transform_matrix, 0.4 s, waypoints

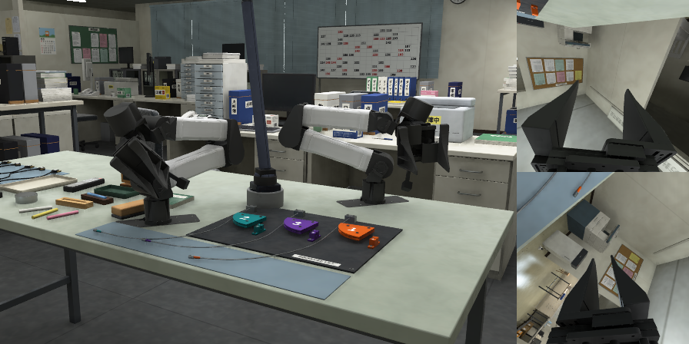R 249 -318 123, 97 2 -25, 17 71 69, 26. L 265 331 128, 96 -25 -14, 26 96 7, 75. Camera 1288 -457 378, -93 31 -21, 32 95 0
right matrix: -0.188 0.168 0.968 0.249 0.709 0.705 0.016 -0.318 -0.680 0.689 -0.252 0.123; gripper: 0.026
left matrix: -0.116 0.262 0.958 0.265 0.107 0.962 -0.251 0.331 -0.988 0.073 -0.139 0.128; gripper: 0.075

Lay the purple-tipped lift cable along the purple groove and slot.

right matrix: -0.159 0.527 0.835 0.239 0.884 0.453 -0.118 -0.320 -0.441 0.719 -0.537 0.112
